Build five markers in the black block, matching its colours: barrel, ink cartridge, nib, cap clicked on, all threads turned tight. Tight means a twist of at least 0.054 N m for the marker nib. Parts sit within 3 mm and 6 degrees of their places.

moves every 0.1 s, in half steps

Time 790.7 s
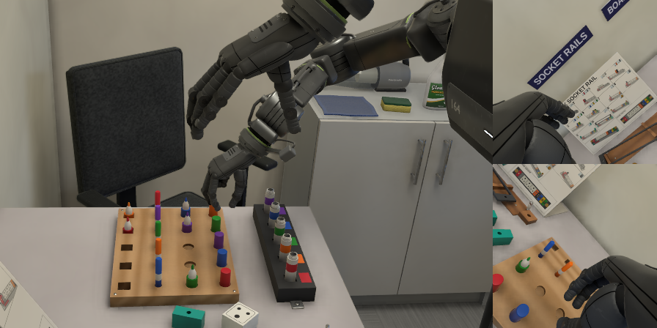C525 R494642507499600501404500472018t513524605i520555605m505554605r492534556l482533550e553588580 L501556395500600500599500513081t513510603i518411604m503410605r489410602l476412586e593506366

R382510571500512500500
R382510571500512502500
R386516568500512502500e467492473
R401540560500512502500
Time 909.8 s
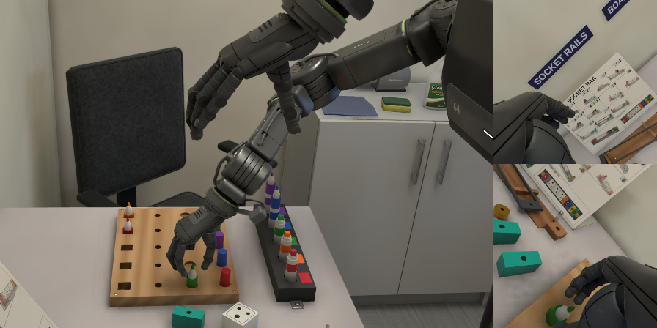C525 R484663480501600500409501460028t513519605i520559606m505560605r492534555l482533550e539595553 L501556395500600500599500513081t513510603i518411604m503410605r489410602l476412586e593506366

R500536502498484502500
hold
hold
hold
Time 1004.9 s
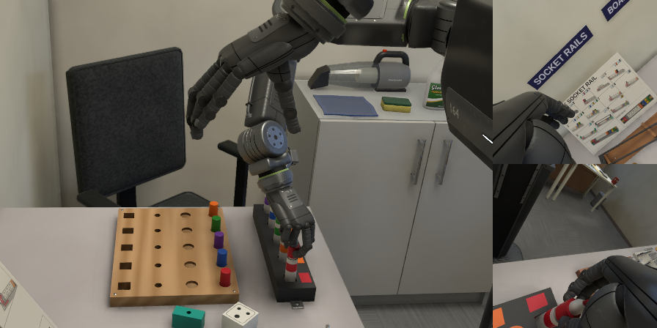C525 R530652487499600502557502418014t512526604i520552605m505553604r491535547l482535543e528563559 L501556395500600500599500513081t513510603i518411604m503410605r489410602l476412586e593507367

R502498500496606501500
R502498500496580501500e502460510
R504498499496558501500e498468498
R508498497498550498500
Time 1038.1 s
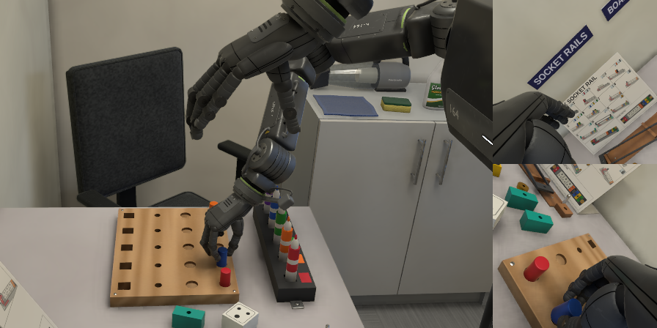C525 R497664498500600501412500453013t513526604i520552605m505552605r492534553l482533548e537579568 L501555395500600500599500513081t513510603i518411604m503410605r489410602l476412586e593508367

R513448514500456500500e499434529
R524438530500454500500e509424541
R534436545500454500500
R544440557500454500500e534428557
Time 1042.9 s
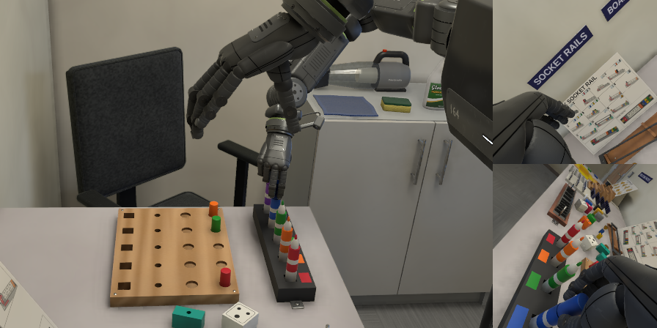C525 R524648533497600499484499401014t513527604i520554606m504553606r492536547l481536542e570561599 L501555395500600500599500513081t513510603i518411604m503410605r489410602l476412586e593508367

Rt500498500i500503500m500503500
Rt500492500i500507499m500507499r500500502l501499503
Ri500505500m501506500r500498505l501498505
Rm501504500r500499503l501498506
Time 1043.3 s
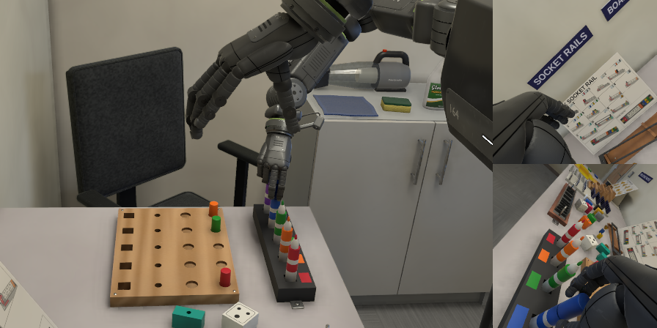C525 R524648533497600499484499401027t513520604i520560605m505560605r492535550l482534545e569562599 L501555395500600500599500513081t513510603i518411604m503410605r489410602l476412586e593508367

Rm501501500r500498505l500499502
Rt499499501r500500503l500500501
Rl500500501
Rr500500502
hold
Rl500500501
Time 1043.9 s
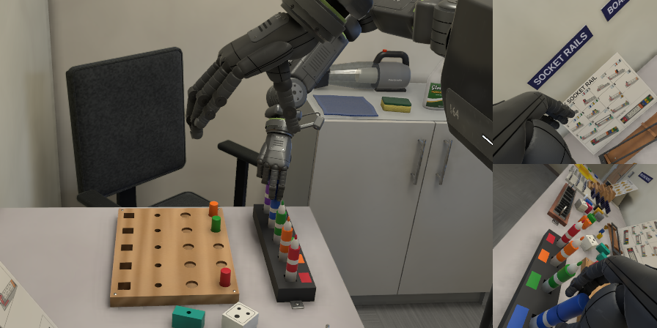C525 R524648533497600499484499401029t512519605i520560606m505560605r492534555l482534548e569562599 L501555395500600500599500513081t513510603i518411604m503410605r489410602l476412586e593508367

Rr500499501l500500501
R502500500500506500500
R502498500502530500500l501499501
R502496500502556500500
R504494499500574500500
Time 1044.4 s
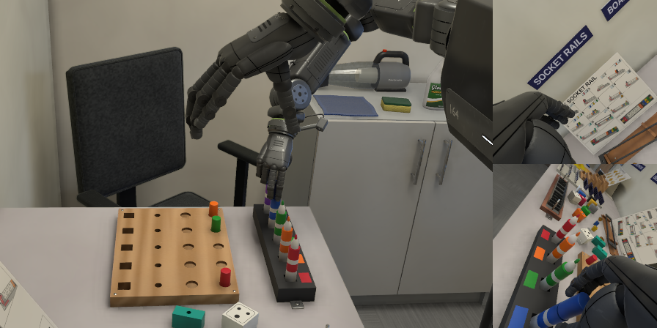C525 R524648534498600501470500405029t512519605i520560606m505560605r492533556l482533550e571561600 L501555395500600500599500513081t513510603i518411604m503410605r489410602l476412586e593508367

R504494497498580500500e538512510
R504494497498582500500
R500494498498586502500
R498492498499588504500
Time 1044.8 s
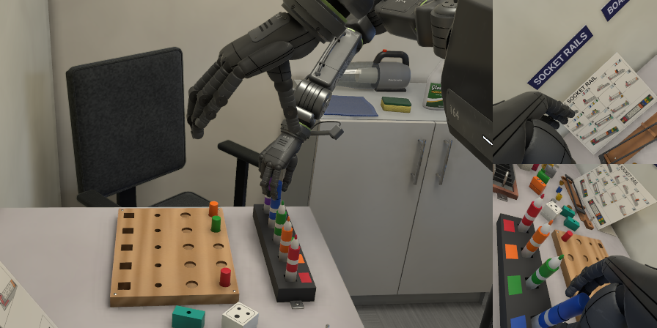C525 R525647534499600502430501428029t512519605i520560606m505560605r492533556l483533550e576563601 L501555395500600500599500513081t513510603i518411604m503410605r489410602l476412586e593508367

R496482499499574504500
R496468499498552502500
R494442499498534502500
R487416498498524500500
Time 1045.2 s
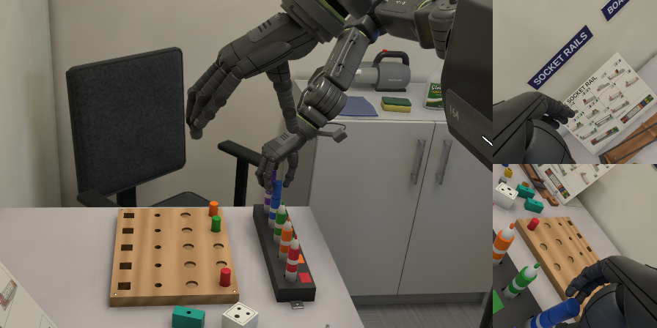C525 R524644533499600502410500456029t512519605i520560606m505560605r492533556l483533550e577564602 L501556395500600500599500513081t513510603i518411604m503410605r489410602l476412586e593508367

R467426496498520500500
R437468491500518500500
R412522487500518500500
R402562485500518500500
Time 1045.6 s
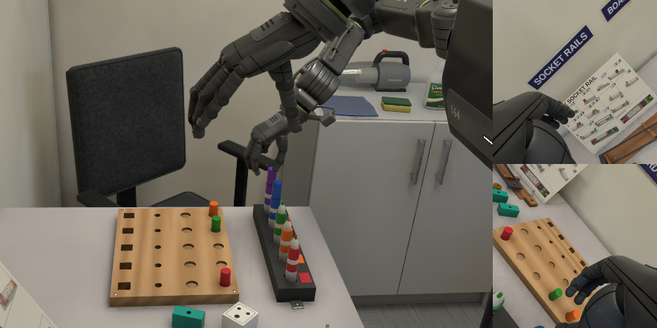C525 R515635532499600501405499469029t512519605i520560606m505560605r492533556l483533550e572564600 L501555395500600500599500513081t513510603i518411604m503410605r489410602l476412586e593508367

R402582486498518500500
R408592485498518500500
R423598489498518500500
R441606490500518500500
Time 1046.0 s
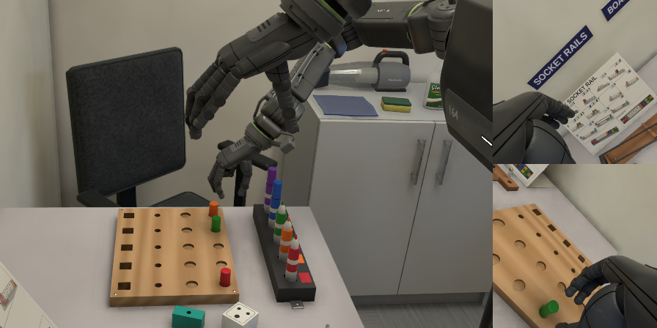C525 R498650530500600500402500479029t512519605i520560606m505560605r492533556l483533550e558573592 L500555395500600500599500513081t513510603i518411604m503410605r489410602l476412586e593508367

R464600494500518500500
R481580497500518500500
R494550499500514502500
R500524500
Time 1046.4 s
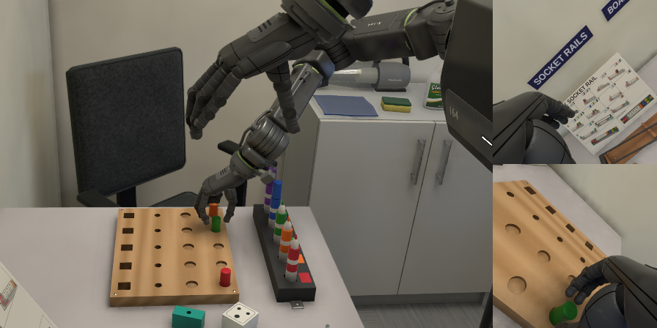C525 R493664529501600500401501488029t512519605i520560606m505560605r492533556l483533550e553581585 L501555395500600500599500513081t513510603i518411604m503410605r489410602l476412586e593508367

R504508499500504502500
hold
hold
hold
Rt500505499i500495499m500497500
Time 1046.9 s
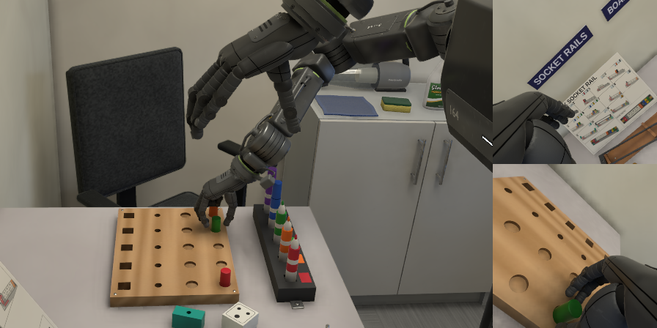C525 R493666529500600500400500491029t512519605i520560606m505560605r492533556l483533550e553582584 L501555395500600500599500513081t513510603i518411604m503410605r489410602l476412586e593508367

Rt500506499i500493499m500491500
Rt500506500m500490500
Ri499496500m500495500
Rt500503500i500497500m500497500
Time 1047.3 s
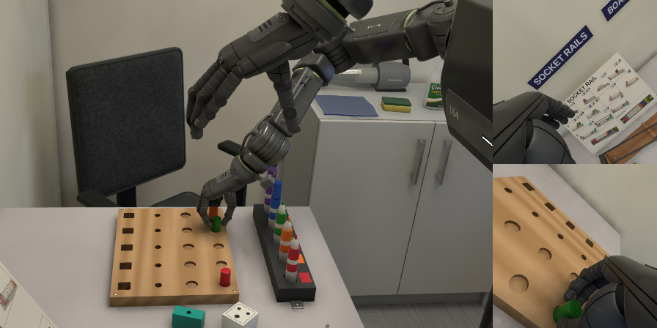C525 R493666529500600500400500491017t512524604i520554605m505552605r492533556l483533550e553582584 L501555395500600500599500513081t513510603i518411604m503410605r489410602l476412586e593508367

Rt500498500i500497501m500500499
Rt500504499i500501500m500497499
Ri499501500r500500498l500500499
R502496502500496500500t500506499i499500500l500500498
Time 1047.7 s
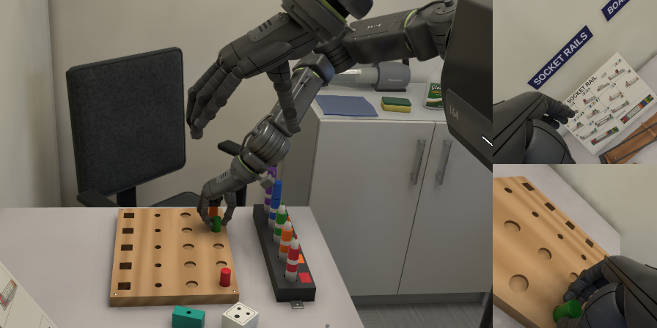C525 R493666529500600500400500491015t513524605i520552605m505552605r492533556l483533550e553582584 L501555395500600500599500513081t513510603i518411604m503410605r489410602l476412586e593508367

R502484500500486500500t500504499i500499500r500500498
R506464499500476500500m500497499r500501498
R519434493500468500500l500501499
R535412490500464500500
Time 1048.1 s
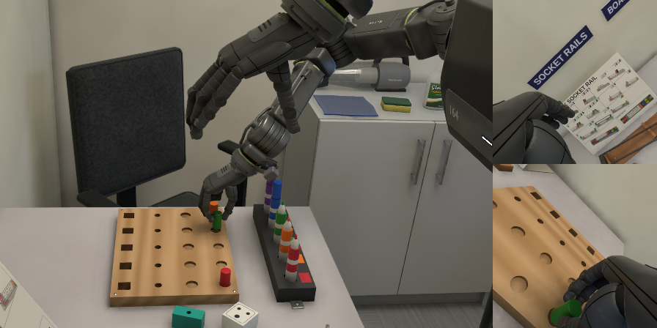C525 R494661528500600500402500480014t513525604i520552605m505552605r492534553l482533548e554579587 L501555395500600500599500513081t513510603i518411604m503410605r489410602l476412586e593508367

R557402480500464500500
R577406475500464500500
R594416468500464500500
R603428464500464500500
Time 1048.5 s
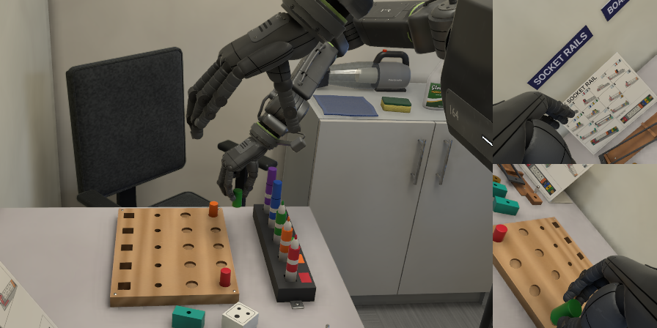C525 R503647525499600501407500462014t513525604i520552605m505552605r492534552l482534547e561570594 L501555395500600500599500513081t513510603i518411604m503410605r489410602l476412586e593508367

R607440461498462498500
R603452464500462498500
R582470472500464498500
R559488480500466498500
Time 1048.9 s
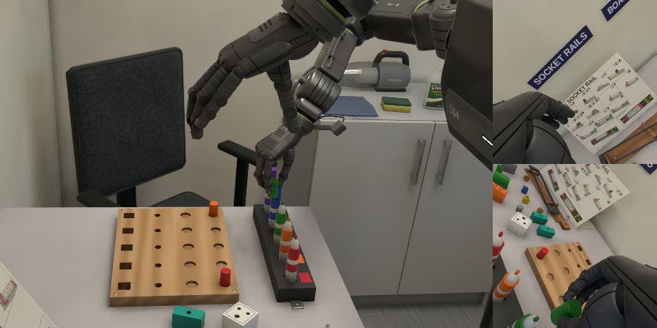C525 R522636519499600500419500441014t513525604i520552605m505552605r492534552l482534547e568566598 L501555395500600500599500513081t513510603i518411604m503410605r489410602l476412586e593508367

R532498488
hold
R504500499500496500500
hold
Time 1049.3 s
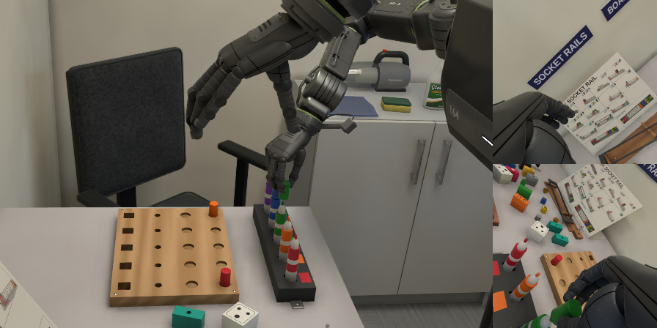C525 R526636518500600500425500433014t513525604i520552605m505552605r492534552l482534547e569566599 L501555395500600500599500513081t513510603i518411604m503410605r489410602l476412586e593508367

hold
R502500500
R502508500498500498500
R502518500
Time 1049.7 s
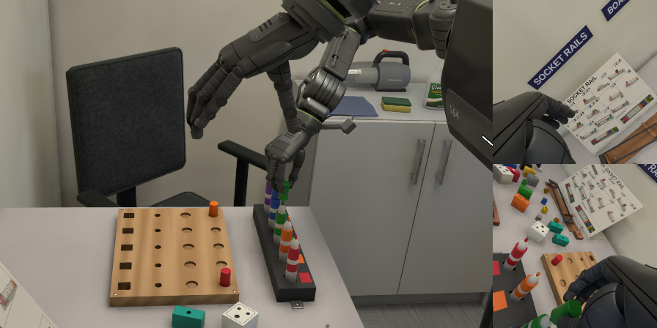C525 R526636518500600500426500433014t513525604i520552605m505552605r492534552l482534547e569566599 L501555395500600500599500513081t513510603i518411604m503410605r489410602l476412586e593508367

R502532500
R502540500e487510494
R502538500e484508493
R502530500t500503499
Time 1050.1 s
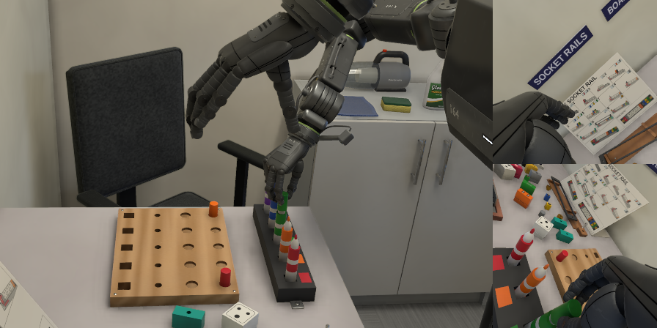C525 R526642517500600499426500433014t513525604i520552605m505552605r492534552l482534547e568568598 L501555395500600500599500513081t513510603i518411604m503410605r489410602l476412586e593508367

Rt500501500m500499500
Rt500499500i500501500m500501500
Rt500499500i500502500m500502500
Rt500498500i500503500m500503500
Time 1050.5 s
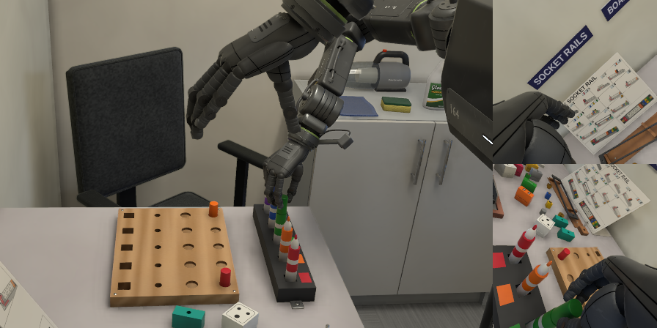C525 R526645518500600499426500433017t513524604i520553605m505553606r492534552l482534547e567568597 L501555395500600500599500513081t513510603i518411604m503410605r489410602l476412586e593508367

Rt500497500i500503500m500503500
R502500500t500495500i500506500m500506500
Rr500500502l500500501
Rl500499502
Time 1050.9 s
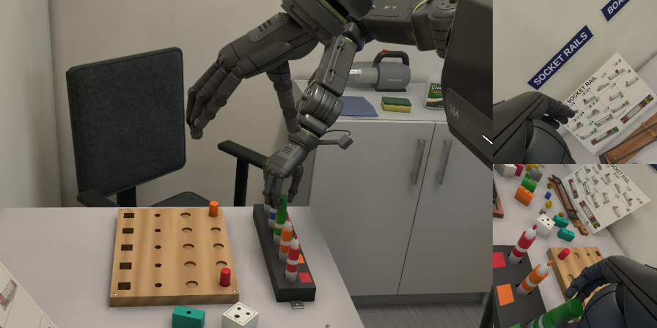C525 R526645518500600499426500433027t512519604i520559605m505559605r492534553l482534548e567568597 L501555395500600500599500513081t513510603i518411604m503410605r489410602l476412586e593508367

Ri500501500l500499502
Rr500500502
Rl500500501
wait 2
R495488505500512500500
R486478513500526500500
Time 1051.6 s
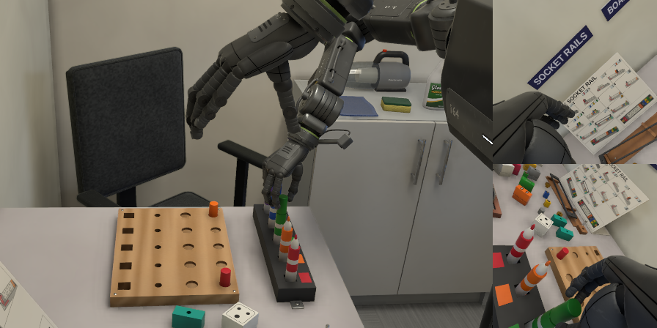C525 R525644518500600499424500435028t512519604i520560605m505560605r492534556l482533550e567568597 L501555395500600500599500513081t513510603i518411604m503410605r489410602l476412586e593508367

R461476533500534500500
R438480551500538500500
R416492567500538500500
R407504575500538502500
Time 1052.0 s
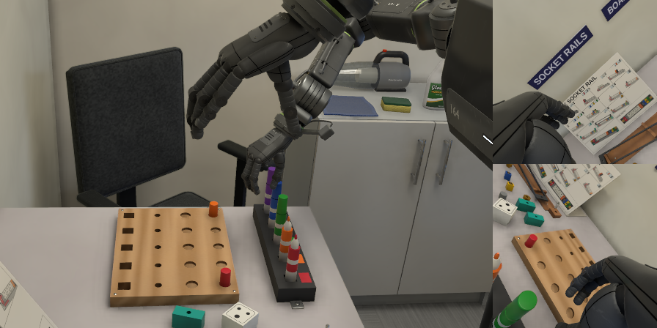C525 R514641526501600499411500454028t512519604i520560605m505560605r492534556l482533550e568567598 L501555395500600500599500513081t513510603i518411604m503410605r489410602l476412586e593508367

R404518578502538502500
R405530575502538502500
R415552570502538500500
R425570560500538502500
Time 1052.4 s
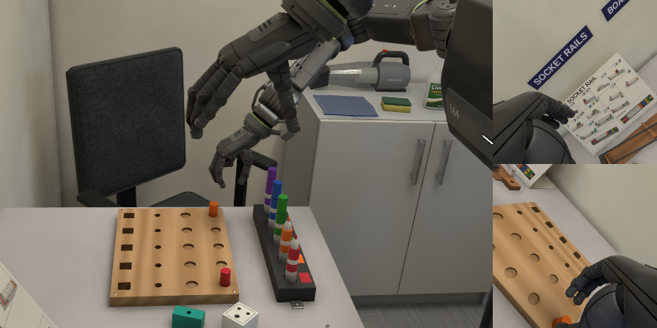C525 R498648539501600499403501474028t512519604i520560605m505560605r492534556l482533550e565568596 L501555395500600500599500513081t513510603i518411604m503410605r489410602l476412586e593508367

R445590546500538502500
R463598531502538502500
R480586516502538502500e468550465
R493562507502536502500
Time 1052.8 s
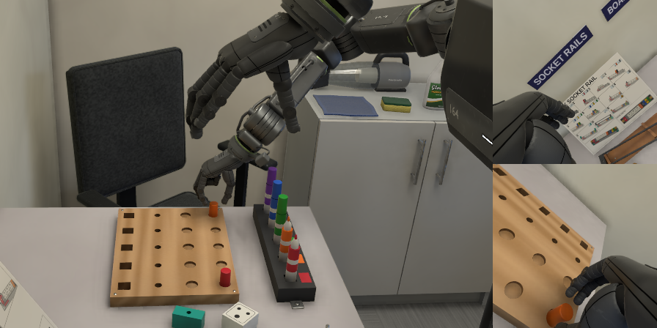C525 R491663544501600500400501497028t512519604i520560605m505560605r492534556l482533550e559576591 L501555395500600500599500513081t513510603i518411604m503410605r489410602l476412586e593508367

R500534502500526502500
hold
hold
R502500500
hold
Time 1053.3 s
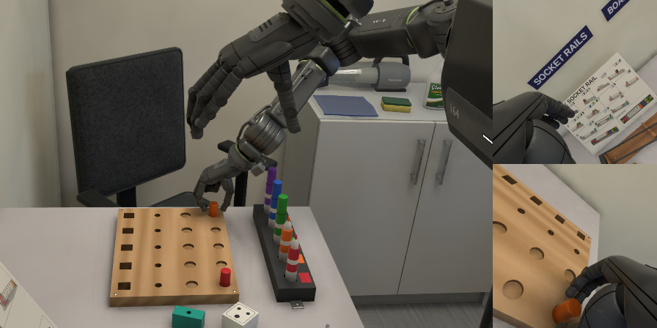C525 R491666544500600499400500505028t512519604i520560605m505560605r492534556l482533550e558579589 L501555395500600500599500513081t513510603i518411604m503410605r489410602l476412586e593507367

hold
Rt500506500i500495500m500494500
Rt500510500
Rt500505500i500495500m500494500
Rt500504500i500495500m500494500
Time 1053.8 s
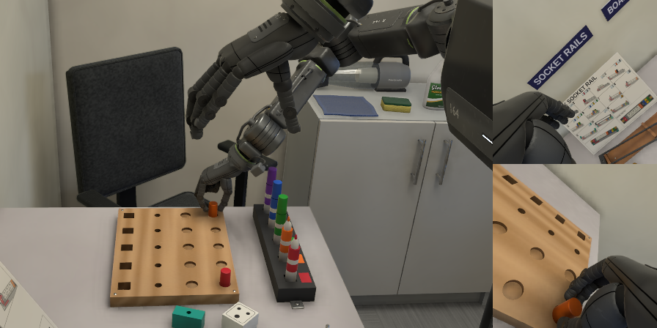C525 R491666544500600500400500505016t513526605i520555605m505554606r492534556l482533550e558579589 L501555395500600500599500513081t513510603i518411604m503410605r489410602l476412586e593507367

Rt500503500i500495500
Rt500504499i500499500m500498499r499500499
R502492500500494500500m500500499r499500498l500500499
R504478497500484500500t501507498i499498499m500498498l500500498
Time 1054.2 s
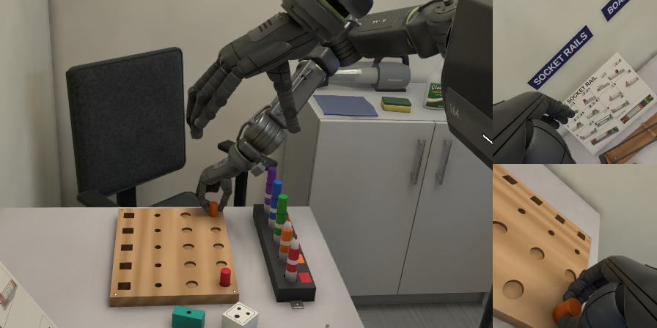C525 R491666544500600499400500504014t513526605i520553606m506553606r491534555l482533550e558579589 L501555395500600500599500513081t513510603i518411604m503410605r489410602l476412586e593507367

R509456492500474500500t500505499m500496499r500500498
R517428483500468500500r500500498l500501498
R531412466500466500500
R546408447500466500500
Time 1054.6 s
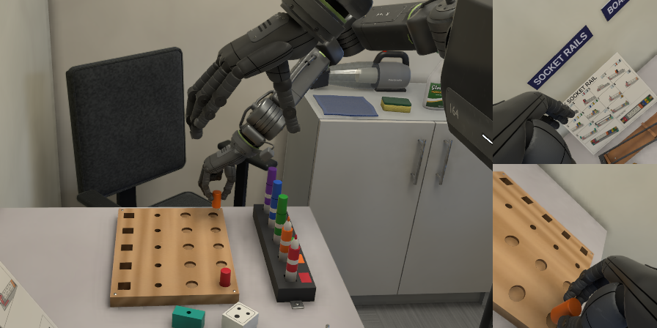C525 R493656542500600500401500488013t512526605i520553605m506552606r491534552l482534547e561573593 L501555395500600500599500513081t513510603i518411604m503410605r489410602l476412586e593507367

R559418431500468500500
R570432421500468500500
R576444414500466500500
R580456409500466498500
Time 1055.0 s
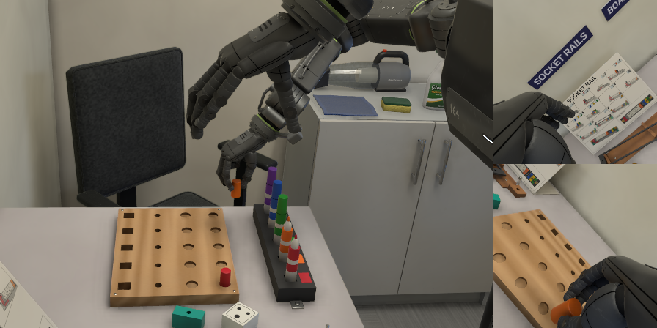C525 R504643529499600500405500469013t512526605i520553605m506552606r491534552l482534547e564569595 L501555395500600500599500513081t513510603i518411604m503410605r489410602l476412586e593507367

R581462407500466498500e484500493
R581468407498466498500e478502488
R581470407498466500500e471506483
R580476411500466500500
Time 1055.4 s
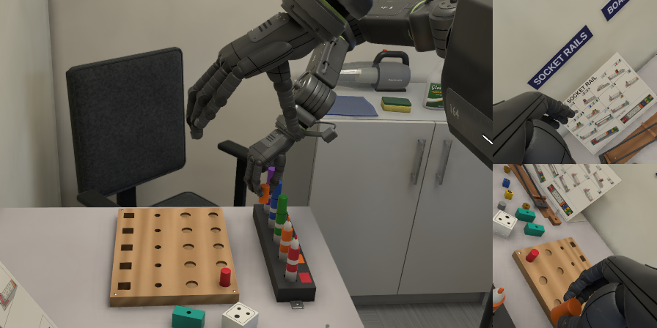C525 R518637514500600500413500451013t512526605i520553605m506552606r491534552l482534547e561569594 L501555395500600500599500513081t513510603i518411604m503410605r489410602l476412586e593508367

R568484423500468498500
R551496444500468498500
R531502466498472498500
R517502483
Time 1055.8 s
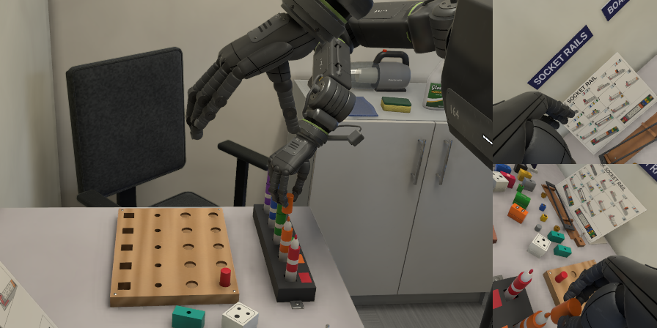C525 R527636503500600500424500435013t512526605i520553605m506552606r491534552l482534547e556572590 L501556395500600500599500513081t513510603i518411604m503410605r489410602l476412586e593508367

R507500495
hold
hold
hold
R502508500
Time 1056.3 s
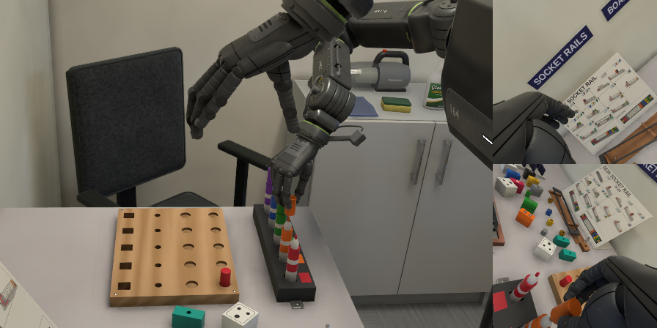C525 R528636502501600499426500433013t512526605i520553605m506552606r491534552l482534547e556572590 L501555395500600500599500513081t513510603i518411604m503410605r489410602l476412586e593508367

R502518502502500502500
R502532502
R502540502
R502540500
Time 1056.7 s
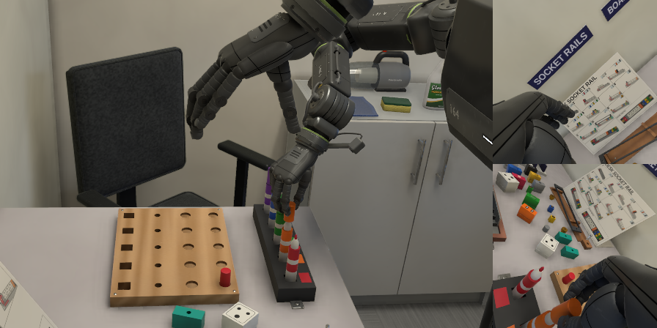C525 R528640502500600500426500433013t512526605i520553605m506552606r491534552l482534547e556574590 L501555395500600500599500513081t513510603i518411604m503410605r489410602l476412586e593508367

R502530500t500504499i500499500m500498499
R502518500t500501500m500499500
Rt500499500i500501500m500501500
Rt500498500i500501500m500501500
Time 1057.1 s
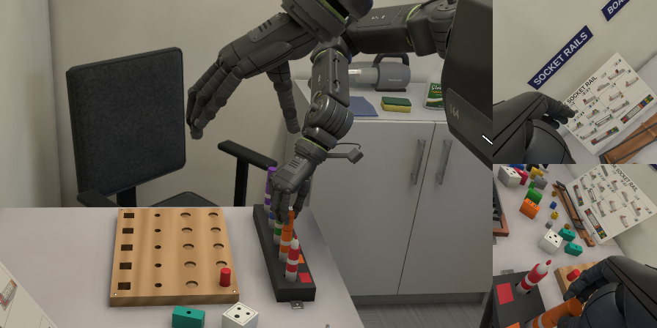C525 R528645502500600500426500433015t512525605i520553605m506552606r491534552l482534547e556576589 L501555395500600500599500513081t513510603i518411604m503410605r489410602l476412586e593508367

Rt500498500i500503500m500502500
Rt500498500i500503500m500503500
Rt500495500i500506500m500507500r500500501
Rt500495500r500500502l500500501
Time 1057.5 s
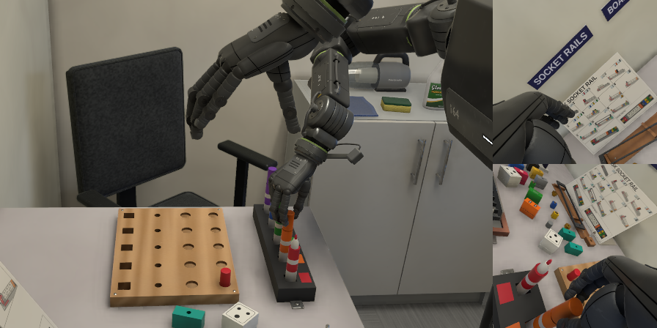C525 R528645502500600500426500433019t512523605i520556605m506555606r491534552l482534547e556576589 L501555395500600500599500513081t513510603i518411604m503410605r489410602l476412586e593508367

Ri500503500
Rr500500502l500500501
Rl500500501
hold
Rr500500501
Rl501500501
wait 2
R500484500500504500500l500499501
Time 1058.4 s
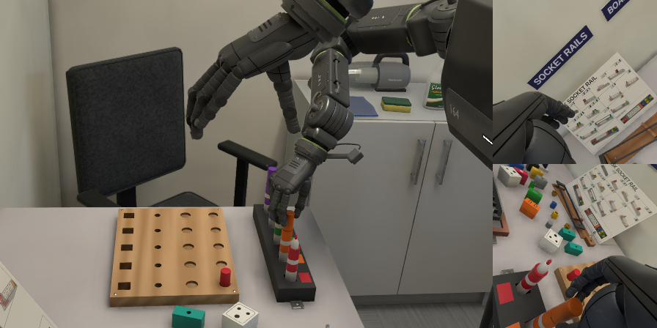C525 R528645502500600500426500433028t512519605i520560605m506560606r491534556l482534549e556576589 L501555395500600500599500513081t513510603i518411604m503410605r489410602l476412586e593508367

R498464498500506500500
R488434492500508500500
R477422484500510500500e474468490
R453456465500510500500
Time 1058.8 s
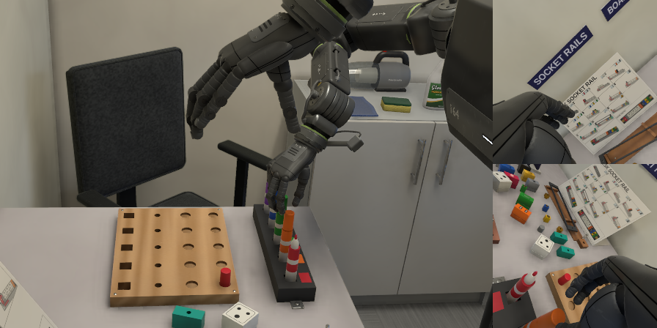C525 R526636501500600500423500436028t512519605i520560605m506560606r491534556l482533550e555573589 L501555395500600500599500513081t513510603i518411604m503410605r489410602l476412586e593508367

R431508451500510500500
R417552441500510500500
R412572440500510500500
R416582439498510502500
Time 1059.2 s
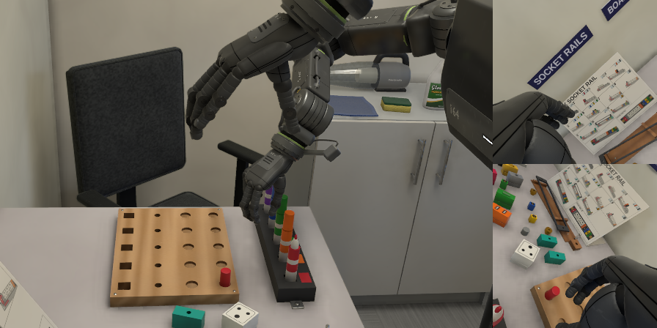C525 R513641492501600501419501441028t512519605i520560605m506560606r491534556l482533550e544577578 L500556395500600500599500513081t513510603i518411604m503410605r489410602l476412586e593508367

R423588444498510502500
R437598454498510502500e470556422
R454604467500510502500e482556432
R475592482500510502500e495550448
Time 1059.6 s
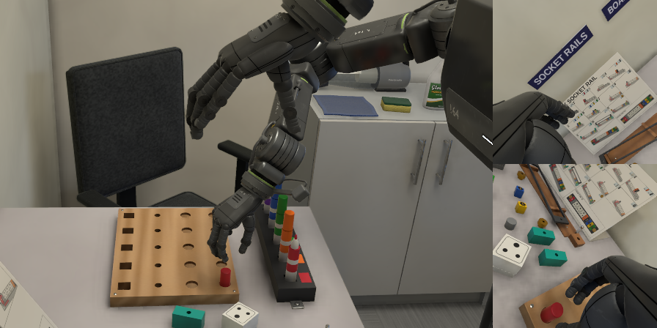C525 R502654484501600500416501445028t512519605i520560605m506560606r491534556l482533550e539586565 L501555395500600500599500513081t513510603i518411604m503410605r489410602l476412586e593508367

R488568492500510502500e502542467
R498538498e505526483
Re503512491
hold
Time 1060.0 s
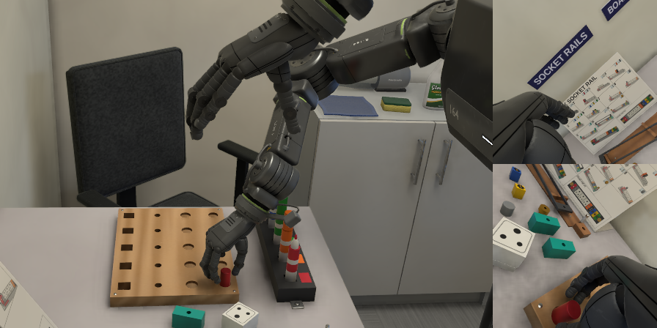C525 R499665482500600500414501449028t512519605i520560605m506560606r491534556l482533550e539591561 L501556395500600500599500513081t513510603i518411604m503410605r489410602l476412586e593508367

hold
hold
hold
Rt500506500i500494500m500494500
hold
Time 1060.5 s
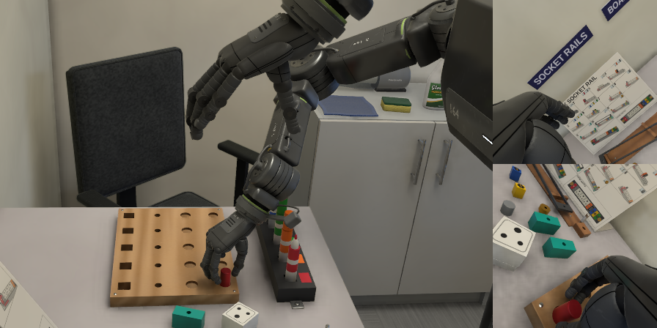C525 R499666482500600500414500449027t512520605i520559606m506559606r491534556l482533550e539591561 L501556395500600500599500513081t513510603i518411604m503410605r489410602l476412586e593508367

Rt500506500i500494500m500493500
Rt500505500i500494500m500494500
Rt501503499i500498499m500497499
Rt501504498i500498499m499497498r500500498l501500498
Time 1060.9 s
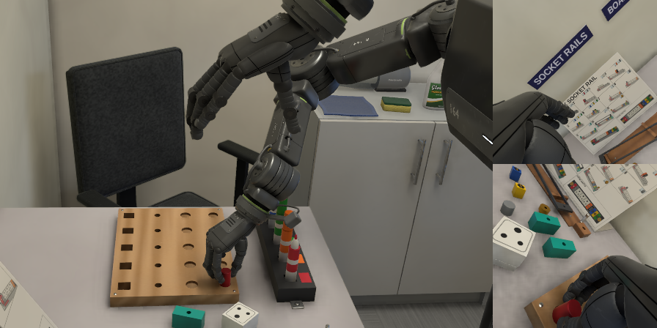C525 R499666483500600500414500449014t513525605i520552605m506552606r491534556l482533550e539591561 L501555395500600500599500513081t513510603i518411604m503410605r489410602l476412586e593508367

R502492502500498500500t501506498i500498499m499496498
R504480501500494500500t500506499m500497499r500500497
R513458502500492500500i499497500l500501498
R527434503500490500500
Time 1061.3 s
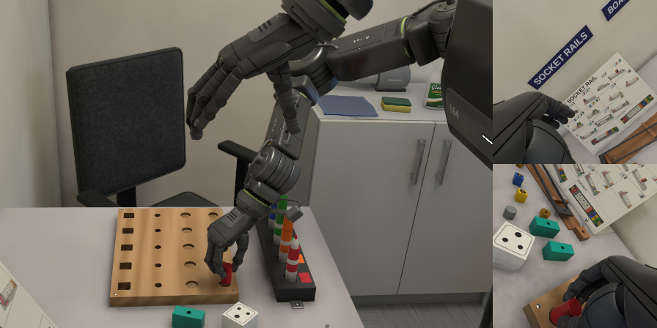C525 R500662483500600501415500447013t513526605i520552605m506552605r492534553l482533547e539590562 L501556395500600500599500513081t513510603i518411604m503410605r489410602l476412586e593508367

R548416506500488500500
R571414510500488500500e508460543
R585416512500488500500e512462545
R595422512500488500500e513466542
